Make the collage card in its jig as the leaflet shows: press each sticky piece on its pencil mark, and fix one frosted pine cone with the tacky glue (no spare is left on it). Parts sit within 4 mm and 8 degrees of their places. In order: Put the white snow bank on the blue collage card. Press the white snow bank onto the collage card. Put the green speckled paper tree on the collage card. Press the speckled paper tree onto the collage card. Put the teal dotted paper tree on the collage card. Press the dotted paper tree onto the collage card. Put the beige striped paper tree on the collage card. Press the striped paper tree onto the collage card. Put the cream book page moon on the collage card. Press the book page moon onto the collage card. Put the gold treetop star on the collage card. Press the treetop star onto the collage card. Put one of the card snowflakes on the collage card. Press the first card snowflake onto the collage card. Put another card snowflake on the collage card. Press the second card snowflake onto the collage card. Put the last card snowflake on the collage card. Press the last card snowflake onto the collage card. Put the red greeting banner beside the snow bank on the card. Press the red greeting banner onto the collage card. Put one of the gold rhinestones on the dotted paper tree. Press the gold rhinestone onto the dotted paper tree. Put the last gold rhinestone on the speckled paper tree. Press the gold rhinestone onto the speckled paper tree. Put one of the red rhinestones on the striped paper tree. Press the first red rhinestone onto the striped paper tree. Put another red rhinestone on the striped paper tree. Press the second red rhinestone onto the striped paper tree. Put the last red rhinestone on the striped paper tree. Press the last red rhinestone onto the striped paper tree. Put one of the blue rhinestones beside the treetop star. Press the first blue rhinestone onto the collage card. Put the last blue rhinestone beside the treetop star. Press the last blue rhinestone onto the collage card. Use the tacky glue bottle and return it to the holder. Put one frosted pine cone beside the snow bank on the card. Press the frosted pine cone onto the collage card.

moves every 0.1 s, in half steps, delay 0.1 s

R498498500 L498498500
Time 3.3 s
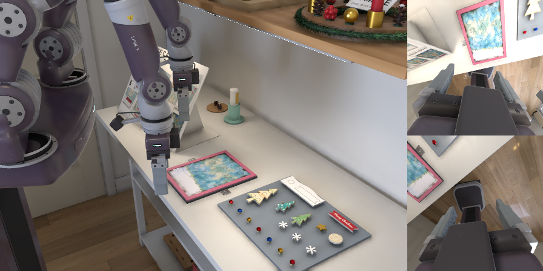C529 R473638442500600500506500400094e449516436 L483631516500600500506500400094e445515517

R503500492500502500500 L492498507
R511500481500506500500 L479500517
R516502471500516500500 L460500533
R518502467500528500500 L441500552
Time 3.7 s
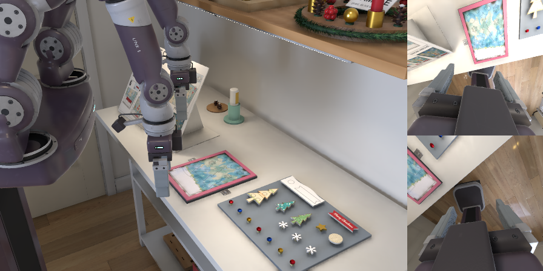C529 R475638440500600500502500400094e449517435 L481631518501600500506500400094e444515518

R518502469500534500500 L428500567
R518500471500536498500 L419502573
R520500471498538498500 L415502577
R518502471498538500500 L415502577
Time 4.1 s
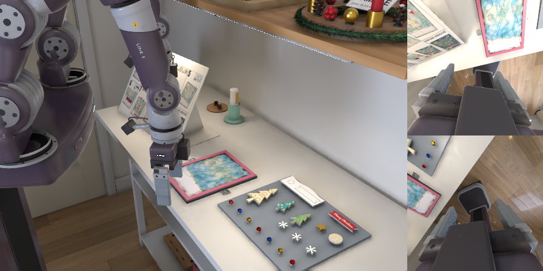C529 R479639433500600500477500403094e452518431 L466632532501600499506499400094e437512525

R516502473500536500500 L415502577
R516500475500536500500 L415502577
R514500475500536500500 L415502577
R514502475498536498500 L415502577
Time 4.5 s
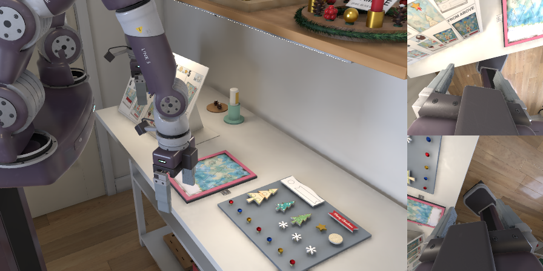C529 R483639427499600500452500412094e454519427 L449632549501600499506499400094e428510535

R516502475498538498500 L415502577
R516500475500536500500 L415502577
R516500473500536500500 L415502577
R516502473500536500500 L415502577
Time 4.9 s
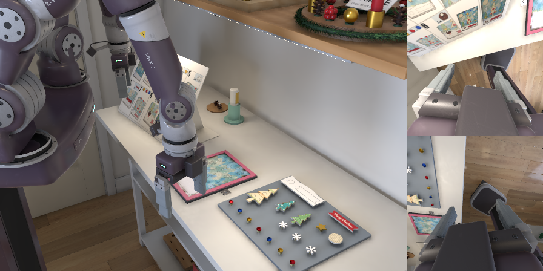C529 R486640422500600500430500429094e456520424 L431633565502600499506499400094e419510544

R516502473500536500500 L417500575
R516500473500536500500 L421500573
R516502471498538498500 L434500560
R520502469498538498500 L453502541
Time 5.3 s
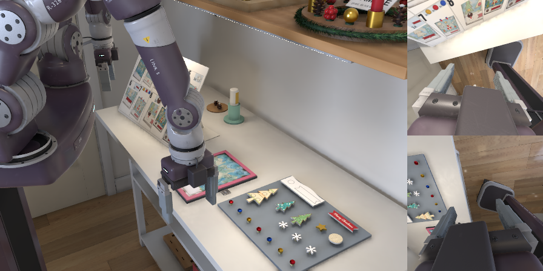C529 R490640416500600501413500450094e458522420 L415634581501600500506500400094e410512553

R520502471500534500500 L473500522
R518502471500528500500 L487498509500500502500
R512502477500520500500
R505500488
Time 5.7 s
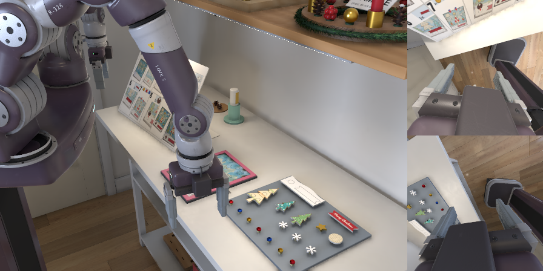C529 R494641410500600500404500472094e460524417 L410634585501600499506499400094e406513556

hold
hold
hold
hold
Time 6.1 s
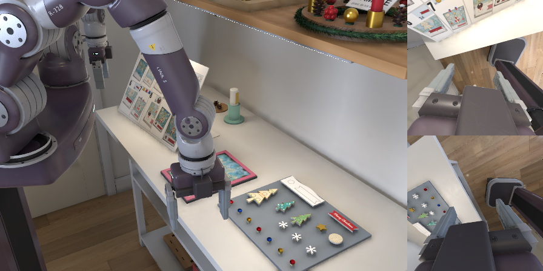C529 R494641410500600500403500474094e460524416 L410634585500600500506500400094e406513556

hold
R498498498
L498498498
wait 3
B501500505
B503499516
B506498532
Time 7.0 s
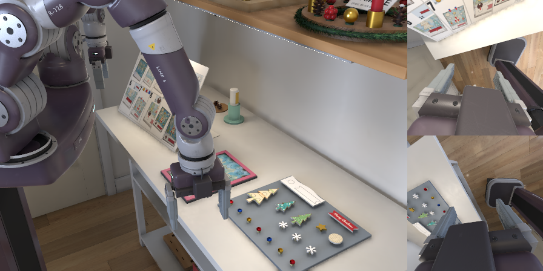C529 R494641410500600500404500474094e461524416 L410634585500600500507500400094e406513556

B508497547
B510496559
B512495567
B513495571
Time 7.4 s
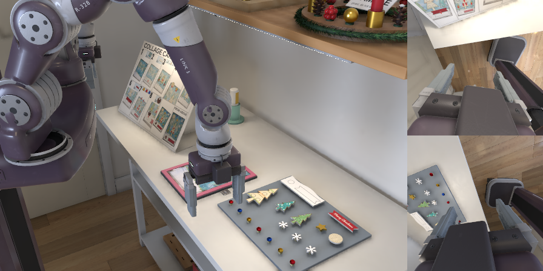C529 R504641423500600500408500462094e470524425 L398634586500600500519500402094e398513557

B513496572
B512496569
B511496561
B509496549
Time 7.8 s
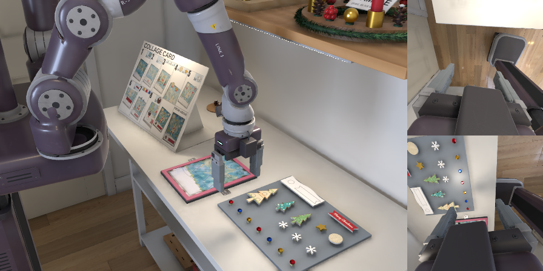C529 R517641446500600500418500443094e484524441 L380634584500600500539500408094e386513555

L499498497 B506498535
B503499519
hold
hold
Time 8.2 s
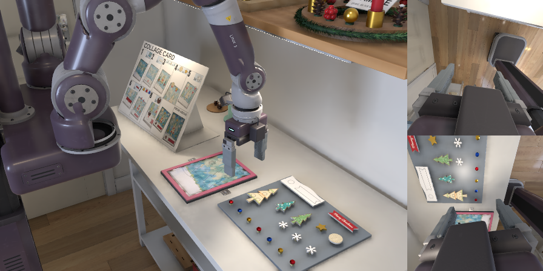C529 R522641460500600500424500435094e489524451 L371634581500600500549500413094e380513553

hold
hold
hold
R498504499 L498504499
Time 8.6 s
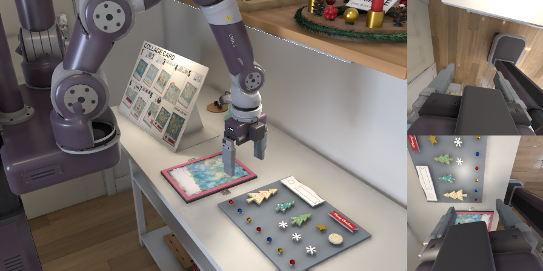C529 R522641459500600500424500435094e489524451 L371634581500600500549500413094e380513553

R498516499e500518500 L498516499e500518500
R501532498e500534500 L499532497e501534498
R501546498e502546501 L501546498e499546502
R501550498e504548500 L501550498e498548508
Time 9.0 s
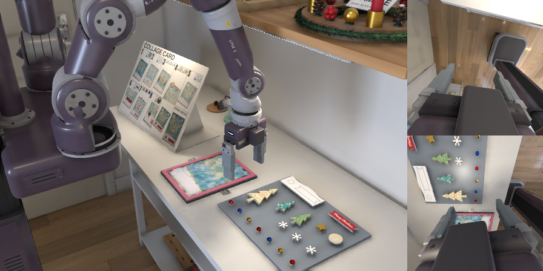C529 R522645459500600500424500435094e489528451 L371638581500600500549500413094e380517554

R498548499e502546501 L501548498e499546506
R498542499e500542500 L498542499e500542500
R498538499e500540500 L498538499e499540497
R499538497e500540500 L499538497e501540498
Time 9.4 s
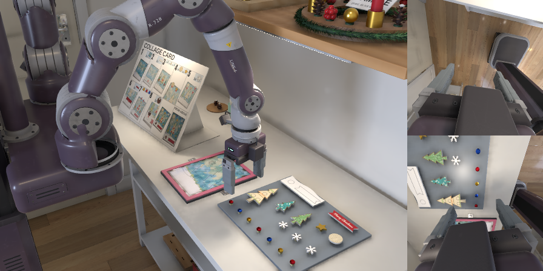C529 R522655460500600500424500435094e490537451 L371648581500600500549500413094e379527555

R499532497e496536500 L499532497e502536492
R500518500e492524498 L498516499e504524489
R500504500
hold
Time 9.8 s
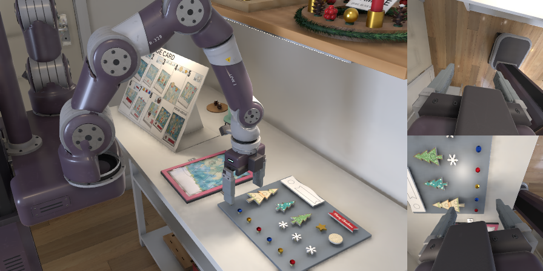C529 R522662459500600500424500435094e489545451 L371654581500600500549500413094e380534553

hold
hold
R513504505 L501500498
R530506512500502500500
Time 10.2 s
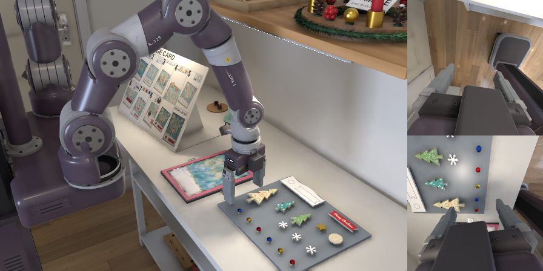C529 R522662460500600500424500435094e489545451 L371654581500600500549500413094e380534553

R551512524501506498500
R571518533501510498466
R585520541501512498500
R592520545502514497500
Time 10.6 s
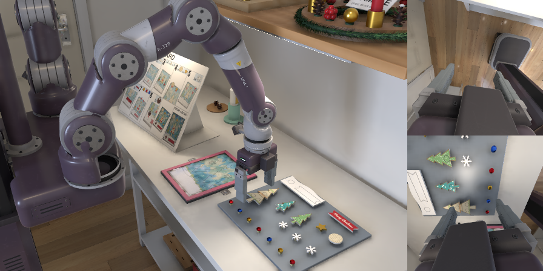C529 R532664464500600500422500438079e495550453 L371654581500600500549500413094e380534553

R595522547503516495500
R595522544503516495500
R589522541502514497500
R580520538502510497500
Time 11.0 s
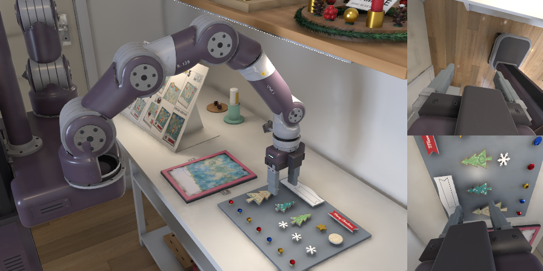C529 R552669474502600500415502447060e504564458 L371654581500600500549500413094e380534553

R559516529502506497500
R537512516
R517506507
hold
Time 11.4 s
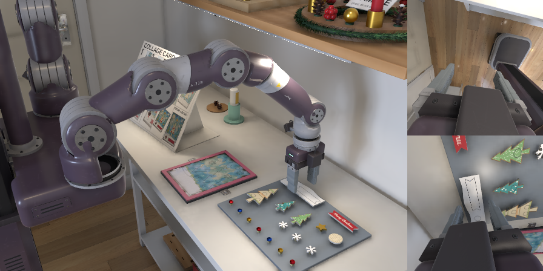C529 R565673480502600501413502452060e509577461 L371654581500600500549500413094e380534553

hold
hold
R501500494
R503502490
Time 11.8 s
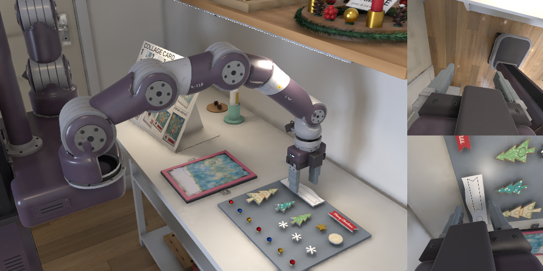C529 R566673480503600501413503451060e510578461 L371654581500600500549500413094e380534553

R501506489
R499508493
R500510496
R499510497
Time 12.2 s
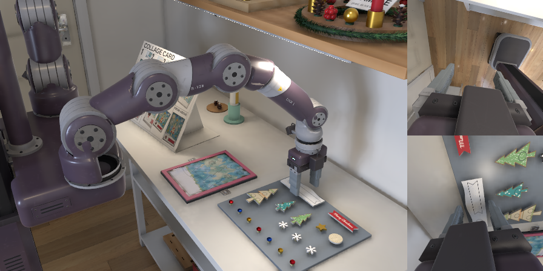C529 R566674478503600501413503451060e510579460 L371654581500600500549500413094e380534553

R498508499
R498504499
hold
R499500497
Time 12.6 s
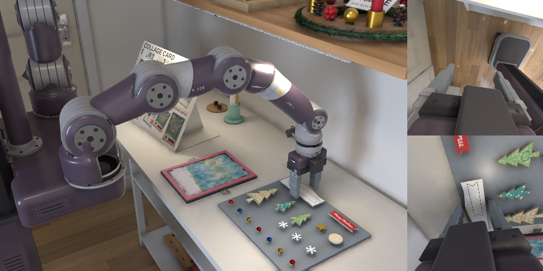C529 R567676478503600501413503451060e510580461 L371654581500600500549500413094e380534553

R499500497500500500460
R498500499500500500460
R498498499500500500460
R500498500500500500490
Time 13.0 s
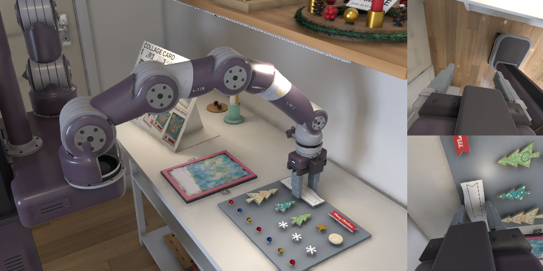C529 R566676478503600501413503451045e510580461 L371654581500600500549500413094e380534553

R498498499500500500490
R498498499501500498490
hold
hold
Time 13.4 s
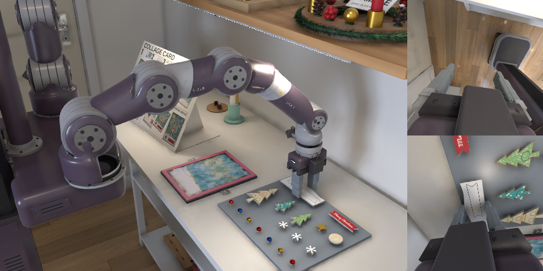C529 R567676478503600501413503451044e510580461 L371654581500600500549500413094e380534553

hold
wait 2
R494484499
R486472501
R454472509
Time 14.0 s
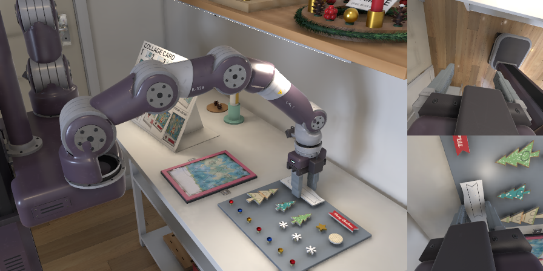C529 R566675478504600501413504451044e510579461 L371654581500600500549500413094e380534553

R420482515499500502500
R399488521
R391494523500500504500
R388496524
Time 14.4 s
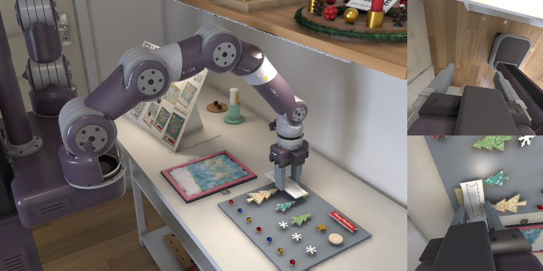C529 R552672482504600501413504451044e503567463 L371654581500600500549500413094e380534553

R389498522500502504500
R389498522
R389498522498500503500
R386498523
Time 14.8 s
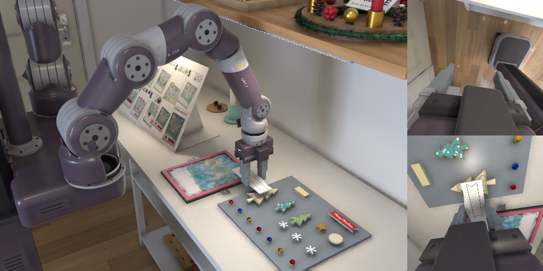C529 R529671487503600501412503452044e493557468 L371655581500600500549500413094e380534553

R388500524
R389500522
R389500522500500504500
R394502521
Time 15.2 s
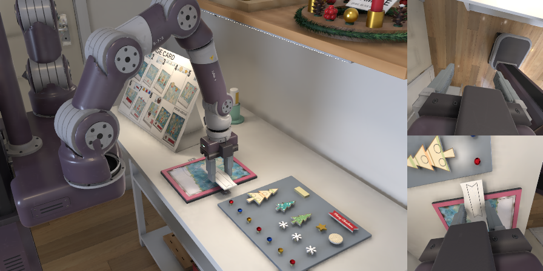C529 R506671493502600500413502452044e482552474 L371655581500600500549500413094e380534553

R404506520
R431512512
R459514507
R483510502
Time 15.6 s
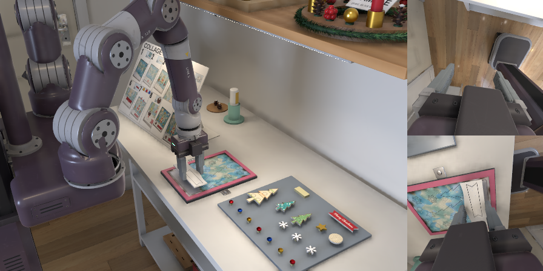C529 R487673498501600500413501452044e472550480 L371655581500600500549500413094e380534553

R496504500
hold
hold
R499506497
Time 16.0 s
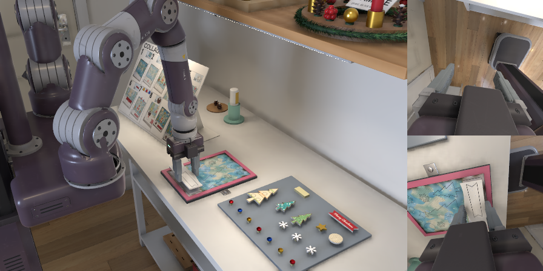C529 R485674498500600500412500452044e471551481 L371655581500600500549500413094e380534553

R499512497500498500500
R499516497
R499514497
R501508498
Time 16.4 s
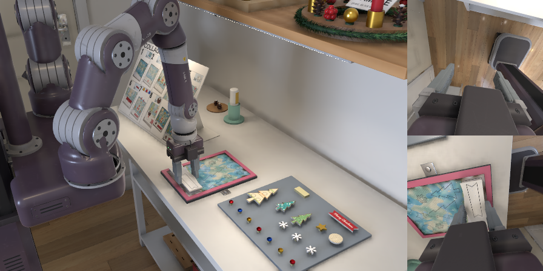C529 R484677498500600500413500451044e472553483 L371655581500600500549500413094e380534553

R501504498
R499502497
R499500497500500500510
R499500497500500500506
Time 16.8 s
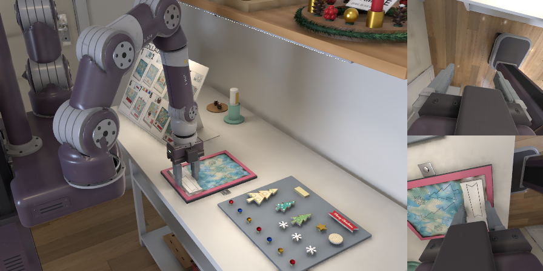C529 R485678498500600500413500451044e473555483 L371655581500600500549500413094e380534553

hold
hold
R501498498
R500494500
R500488500
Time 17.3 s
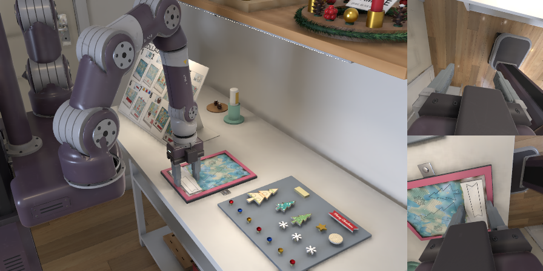C529 R485678498500600500413500451050e473555483 L371655581500600500549500413094e380534553

R499490497
R499494497
hold
hold
R501500498500500500460
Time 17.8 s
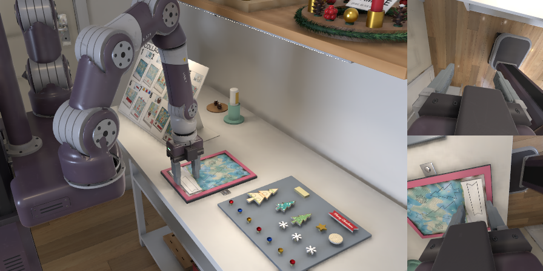C529 R484677498500600500413500451050e472553483 L371655581500600500549500413094e380534553

R501500498500500500460
R501498498500500500460
R499498497500500500480
hold
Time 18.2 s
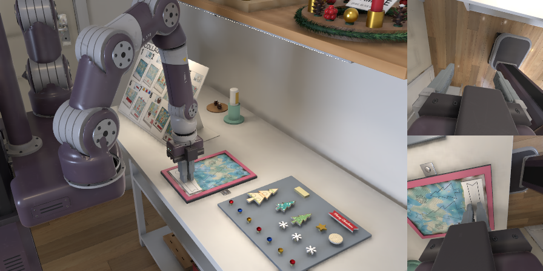C529 R485677498500600500413500451010e472553483 L371655581500600500549500413094e380534553

hold
hold
R501502498
R501506498
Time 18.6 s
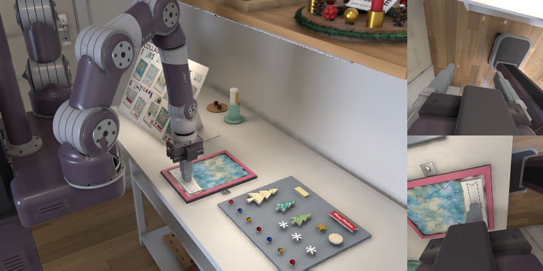C529 R484677498500600500413500451000e472553483 L371655581500600500549500413094e380534553

R501508498
R499508497
hold
hold
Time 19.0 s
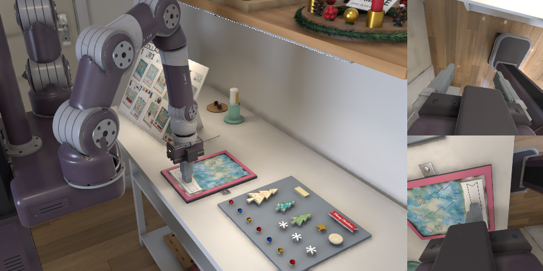C529 R485678498500600500413500451000e473554483 L371655581500600500549500413094e380534553

hold
R502490497500498500500
R508474493500494500500
R531466478500482500500
R555472464500470500540
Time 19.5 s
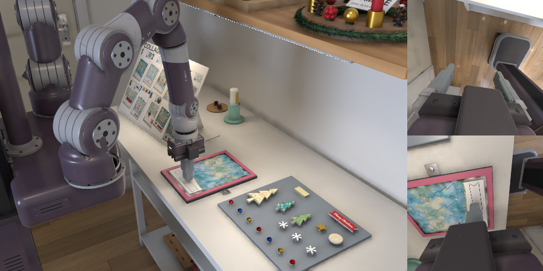C529 R486674497501600500415500448000e472552482 L371655581500600500549500413094e380534553

R565482458500464500540
R567490458500462500528
R564496460500460500500
R561500461500460500500
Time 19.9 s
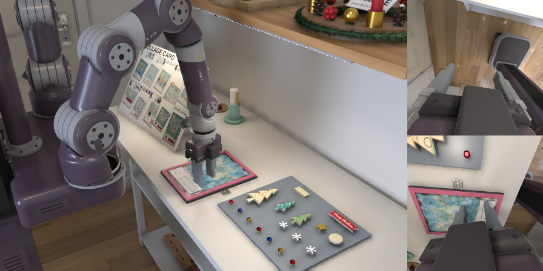C529 R499671489500600500431500427041e479549473 L371654581500600500549500413094e380534553

R558500462498462499500
R558500462499462497500
R557500463499462497500
R556500465499462497500
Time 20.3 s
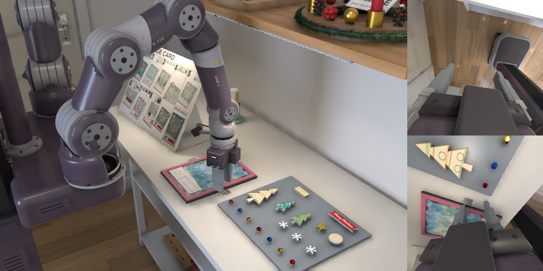C529 R510671482500600500451500413041e486551467 L371655581500600500549500413094e380534553

R555500464498462499500
R555498464500460500500
R555498464500460500500
R556500465499462497500
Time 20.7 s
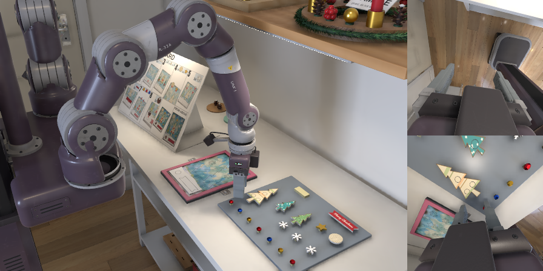C529 R523671474500600500481500402041e492553461 L371655581500600500549500413094e380534553

R555500464499462497500
R556500462500462500500
R557500463500462500500
R558500462499462497500
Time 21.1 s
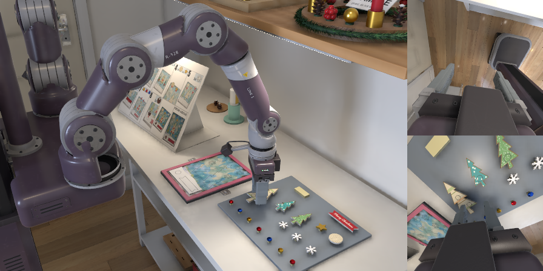C529 R535671466499600500510500400041e497556456 L371654581500600500549500413094e380534553

R563498462499462497500
R565498458501464498500
R568500456501464498500
R568500456499466497500
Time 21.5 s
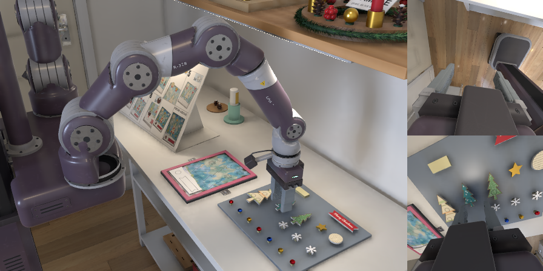C529 R548671457500600501536501407041e503561450 L371654581500600500549500413094e380534553

R557500463498478499500
R542498475
R521498487
R506498494499500497500
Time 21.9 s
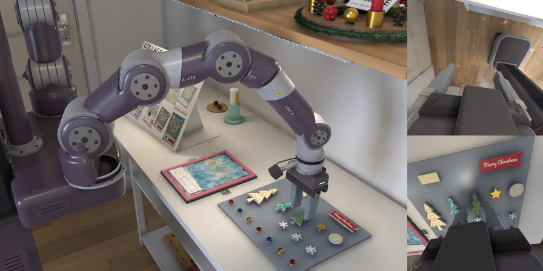C529 R559671451499600500548500412041e508567445 L371654581500600500549500413094e380534553

hold
hold
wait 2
R499498502
hold
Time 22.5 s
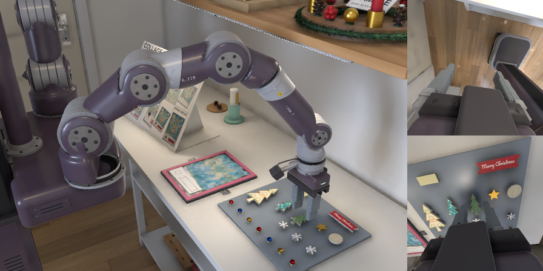C529 R559671450500600500548499413041e508568445 L371654581500600500549500413094e380534553

hold
hold
R497508498
R497518498
R497520498
